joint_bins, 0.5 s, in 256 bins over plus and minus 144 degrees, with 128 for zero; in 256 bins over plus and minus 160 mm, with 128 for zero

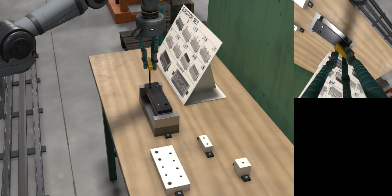R joints -12 -13 67 43 -24 83 -80, 672 254 202, 0 0 -100, -99 14 0, 27. Torso joints 939. Base. Camera 335 -1057 966, 19 80 -56, 97 -25 -2

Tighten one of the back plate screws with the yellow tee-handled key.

128 129 127 131 129 126 183 0 128 128 128 128
